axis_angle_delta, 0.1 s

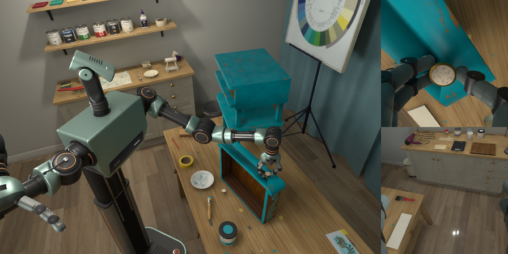R 365 -517 861, 77 -39 -50, -47 -88 -4, 126, tips 0 -75 146, 12 74 147, -12 74 147. L 670 325 331, 0 0 -100, 95 31 0, 23, tips 0 21 145, 12 -19 146, -12 -20 146. Camera 809 -561 1324, -41 67 -62, 88 47 -9

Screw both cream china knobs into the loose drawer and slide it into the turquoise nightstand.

right position: 0.0 0.0 0.0; rotation: -0.41 -0.91 0.07 0.1; index: 0.0 0.0 0.0; middle: 0.0 0.0 0.0
left position: 0.0 0.0 0.0; rotation: 0.06 -0.01 1.00 0.6; gripper: 0.8; thumb: 0.0 -0.7 -0.2; index: 0.0 0.5 -0.1; middle: 0.0 0.6 -0.2
